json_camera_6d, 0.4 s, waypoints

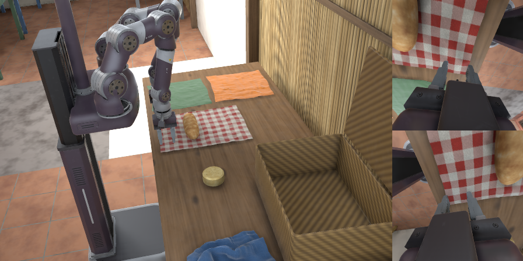R -123 39 1736, 7 83 55, 98 -15 10, 43. L -161 -81 1930, 7 84 54, -99 14 -10, 45. Base. Camera 1011, -8 -84 -54
{"right": {"position": [-0.123, 0.039, 1.736], "rotation": [-0.163, -0.533, 0.830, 0.984, -0.151, 0.096], "gripper": 0.043}, "left": {"position": [-0.161, -0.081, 1.930], "rotation": [0.158, 0.529, -0.834, -0.985, 0.141, -0.098], "gripper": 0.045}, "base": [0.000, 0.000, 0.000]}

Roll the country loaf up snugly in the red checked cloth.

{"right": {"position": [-0.121, 0.065, 1.752], "rotation": [-0.163, -0.533, 0.830, 0.984, -0.152, 0.095], "gripper": 0.043}, "left": {"position": [-0.159, -0.058, 1.945], "rotation": [0.158, 0.528, -0.834, -0.985, 0.141, -0.097], "gripper": 0.045}, "base": [0.000, 0.000, 0.000]}
